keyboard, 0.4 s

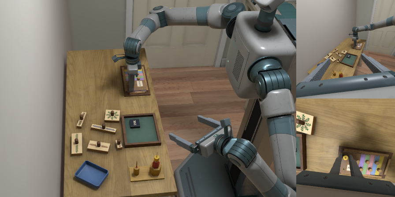R -13 1280 1428, 0 100 1, -13 -1 99, 28. L 199 992 896, -55 40 73, 78 -5 62, 128. Base. Camera 1319, 4 69 72, 100 -6 0

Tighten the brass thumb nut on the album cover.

R> a1 q46
